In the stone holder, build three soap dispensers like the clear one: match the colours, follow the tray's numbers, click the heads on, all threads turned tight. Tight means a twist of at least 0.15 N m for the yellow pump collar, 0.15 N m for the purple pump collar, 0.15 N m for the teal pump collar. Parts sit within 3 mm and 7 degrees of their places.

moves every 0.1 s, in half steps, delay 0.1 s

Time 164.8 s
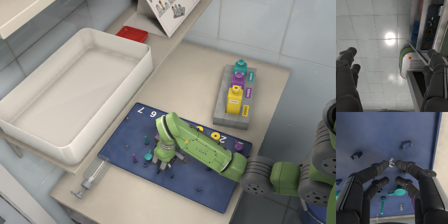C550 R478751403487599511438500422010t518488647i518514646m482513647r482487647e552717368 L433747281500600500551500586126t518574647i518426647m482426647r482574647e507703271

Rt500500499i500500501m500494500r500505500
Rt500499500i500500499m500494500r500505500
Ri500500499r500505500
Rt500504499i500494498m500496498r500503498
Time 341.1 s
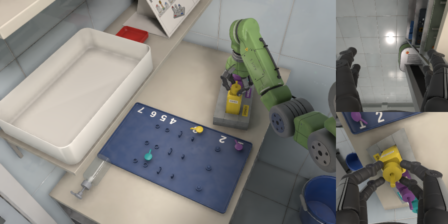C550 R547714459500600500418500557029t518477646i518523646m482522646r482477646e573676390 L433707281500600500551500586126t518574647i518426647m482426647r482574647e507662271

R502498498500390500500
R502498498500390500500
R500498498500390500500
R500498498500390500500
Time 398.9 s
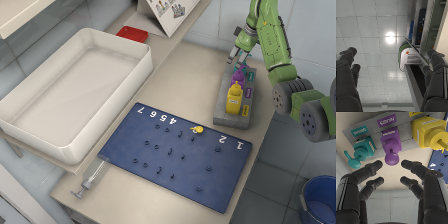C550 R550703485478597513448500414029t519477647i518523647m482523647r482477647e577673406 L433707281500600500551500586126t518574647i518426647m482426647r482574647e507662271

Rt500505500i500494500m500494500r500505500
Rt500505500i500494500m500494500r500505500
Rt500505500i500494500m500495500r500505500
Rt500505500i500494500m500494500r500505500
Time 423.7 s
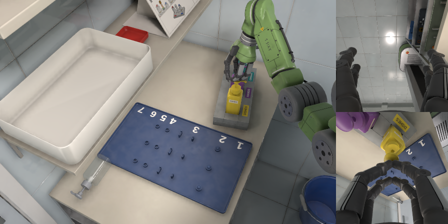C550 R543699458477597491540502409000t519496646i518506646m482505645r482495646e576662393 L433707281500600500551500586126t518574647i518426647m482426647r482574647e507662271

R502520496i500461471m500463472
R505510494i500461472r500537472
R504500496m500464473
R504492498t500527482r500536473
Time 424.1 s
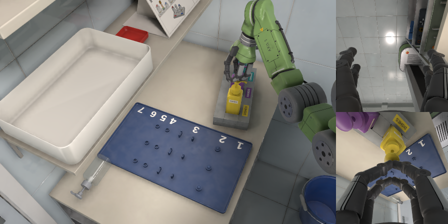C550 R543699457477597491540501409000t519497645i518506645m482504645r482495645e576662392 L433707281500600500551500586126t518574647i518426647m482426647r482574647e507662271

R504492498t500516489i500473482m500475483r500525483
R504494496t500495498i500498496m500500496r500501496
Rt500480501i500517501m500519501r500482501
Rt500480501i500520502m500520502r500480502e500482500
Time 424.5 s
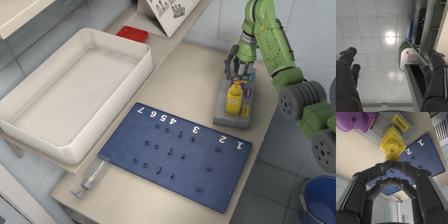C550 R543698457477597490540500409000t519493645i518506644m482506644r482494644e576661392 L433707281500600500551500586126t518574647i518426647m482426647r482574647e507662271

hold
hold
hold
hold
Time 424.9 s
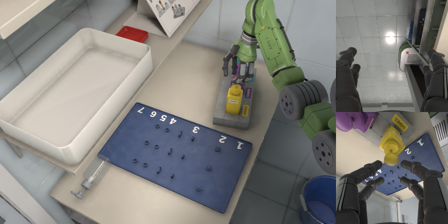C550 R543698457476597490540500409034t519475646i518525647m482524646r482475647e577660392 L433707281500600500551500586126t518574647i518426647m482426647r482574647e507662271

R500506498m500501500
R500514496
R502518496
R502516498
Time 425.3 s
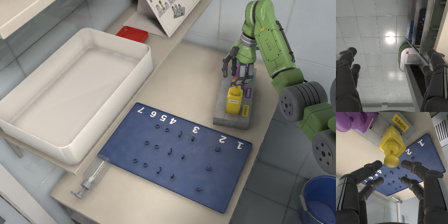C550 R543701457476597490540500409034t519475646i518525647m482525646r482475647e577661392 L433707281500600500551500586126t518574647i518426647m482426647r482574647e507662271

hold
R500502498
hold
Rt500504500i500495500m500495500r500505500
R502498498
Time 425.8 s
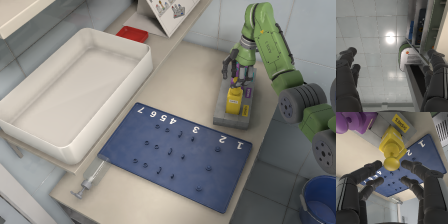C550 R543702457476597490540500409034t519475646i518525647m482525646r482475647e577662391 L433707281500600500551500586126t518574647i518426647m482426647r482574647e507662271

Rt500504500i500495500r500505500
Rt499500500i500499500m500499500r500502500
Rt500511496i500483494m500484494r500516494
Rt500521491i500469485m500470486r500530485
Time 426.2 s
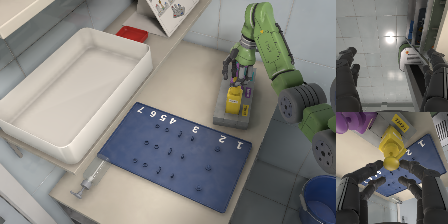C550 R543702457476597490540500409027t519478646i518521647m482521646r482480647e577662392 L433707281500600500551500586126t518574647i518426647m482426647r482574647e507662271

Rt500526488i500463480m500466482r500534481
R502496498t500524490i500467483m500481490r500519490
R502494498t500522491i500470486m500485493r500515493
Rt500519493i500473488m500489495r500512495
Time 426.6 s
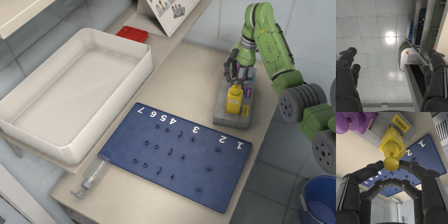C550 R543702457476597490540500409023t519480646i518519646m482505641r482495641e577662392 L433707281500600500551500586126t518574647i518426647m482426647r482574647e507662271

Rt500517494i500476490m500491496r500509496
Rt500515495i500479492m500494498r500506498
Rt500513496i500482494m500496499r500504499
R500498496500498500500t500511497i500485495m500499500r500501500
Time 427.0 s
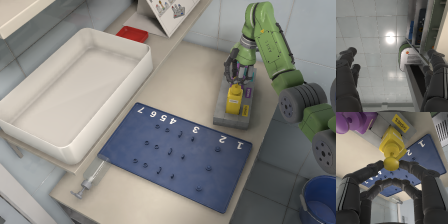C550 R543702457476597490540500409023t519479646i518519646m482506642r482495642e577662392 L433707281500600500551500586126t518574647i518426647m482426647r482574647e507662271

R500500496500496500500t500509497i500487496m500501500r500498500
R500500496500494500500t500507498i500490497m500504501r500496501
R500500496500494500500t500505498i500493498m500506502r500494502
R502500496500496500500t500503499i500496499m500502501r500498501
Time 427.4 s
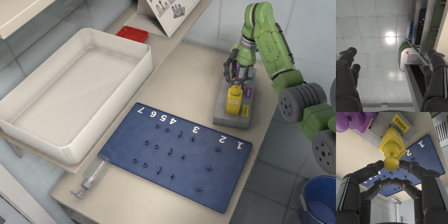C550 R543702457477597489543500410024t519479646i518520647m482508643r482492642e577662392 L433707281500600500551500586126t518574647i518426647m482426647r482574647e507662271

R502500496t500501500i500499500m500497499r500503499
Rt500499500i500501500m500497499r500503499
Rt500499500i500501500m500499499r500501499
Rt500498500i500502500m500502500r500498500
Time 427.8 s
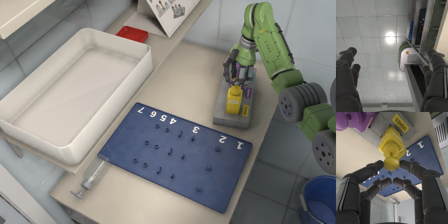C550 R543702456477597489544500410028t519478647i518522647m482508643r482492643e577662392 L433707281500600500551500586126t518574647i518426647m482426647r482574647e507662271

Rt500497500i500502500m500503500r500497500
Rt500495500i500504500m500511502r500489502
Rt500498500i500503500m500513503r500487503
Rm500512503r500488503
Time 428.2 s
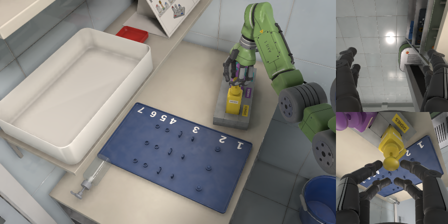C550 R543702456477597488544500410035t519474647i518524647m482515644r482486644e577662392 L433707281500600500551500586126t518574647i518426647m482426647r482574647e507662271

Rt500501500r500492502
Rm500504501
hold
hold
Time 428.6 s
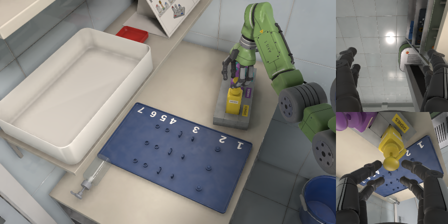C550 R543702456477597488544500410035t519474647i518526647m482524646r482476646e577662392 L433707281500600500551500586126t518574647i518426647m482426647r482574647e507662271

hold
R504488500
R508476501t500498500i500502500m500504501r500496501
R516464505500502502500t500492500i500508500m500509501r500491501
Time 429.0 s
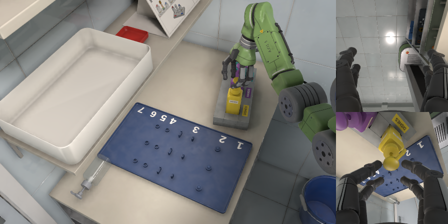C550 R543701457477597489544500410035t519474647i518526647m482525646r482475646e577660392 L433707281500600500551500586126t518574647i518426647m482426647r482574647e507662271

R525458510498504504500t500487500i500513499m500514500r500486500
R542462522495512510500t500484500i500517500m500517500r500483500
R557472531495520514500t500485500i500516500m500516500r500484500
R569484538494524518500i500511500
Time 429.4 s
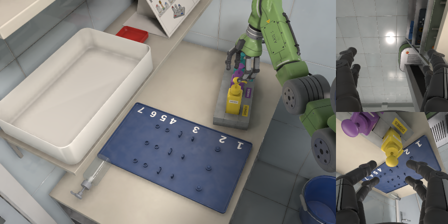C550 R548694459473596488540500409059t519462647i518537647m482537647r482463647e579656394 L433707281500600500551500586126t518574647i518426647m482426647r482574647e507662271

R575492541494526522500
R577496541494526524500
R577496541494524522500
R577498541496524522500
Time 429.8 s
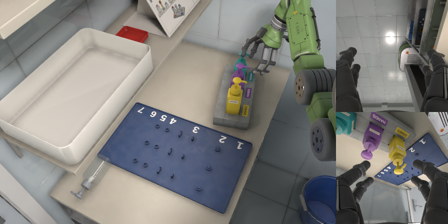C550 R563692469457590490523500403079t519452647i518548647m482548647r482452647e588656401 L433707281500600500551500586126t518574647i518426647m482426647r482574647e507662271

R577500541498524522500
R571500539500524522500
R561498532500520520500
R544498522501514514500
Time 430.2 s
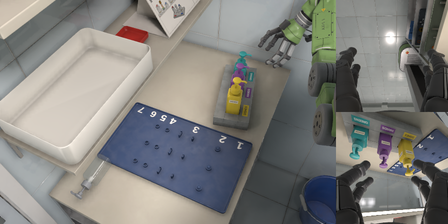C550 R578691478441581496506499400080t519452647i518548647m482548647r482452647e599658407 L433707281500600500550500586126t518574647i518426647m482426647r482574647e507662271

R527498513501510508500
R514498503
Re499484494
Re497484494
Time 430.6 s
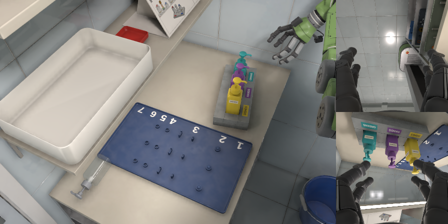C550 R585691482435576501498499400080t519452647i518548647m482548647r482452647e604658409 L433707281500600500551500586126t518574647i518426647m482426647r482574647e507662271

hold
hold
hold
hold
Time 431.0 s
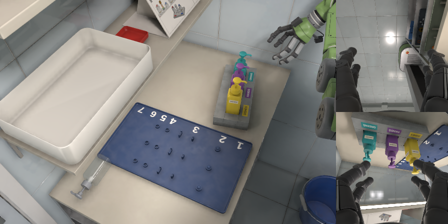C550 R585691482436576501498500400080t519452647i518548647m482548647r482452647e604656409 L433707281500600500550500586126t518574647i518426647m482426647r482574647e507662271

hold
hold
hold
hold
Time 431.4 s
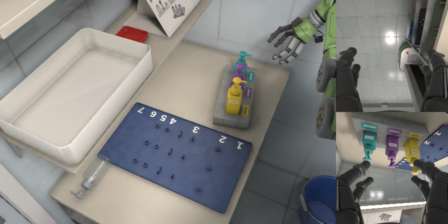C550 R585691482436576501498500400080t519452647i518548647m482548647r482452647e604656409 L433707281500600500551500586126t518574647i518426647m482426647r482574647e507662271

hold
hold
hold
hold
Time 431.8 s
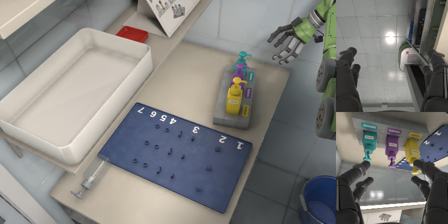C550 R585691482436576501498500400080t519452647i518548647m482548647r482452647e604656409 L433707281500600500551500586126t518574647i518426647m482426647r482574647e507662271

done
